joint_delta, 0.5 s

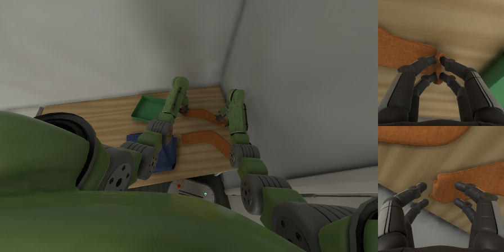R joints -11 25 15 58 140 119 86, 591 -99 39, 2 1 -100, 43 90 2, 50, tips 19 -33 147, 18 33 147, -18 34 147, -18 -34 147. L joints 0 23 23 50 39 -118 -23, 601 203 40, 0 0 -100, -48 88 0, 0, tips 18 2 147, 18 -13 147, -18 -12 147, -18 3 148. Torso joints 740. Base. Camera 98 17 789, 46 12 -88, 26 -97 0

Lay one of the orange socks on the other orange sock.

R501510491489523482477498t500501500i500499500m500499500r500501500 L500500500500500500500501t500471480i500541473m500541473r500460469
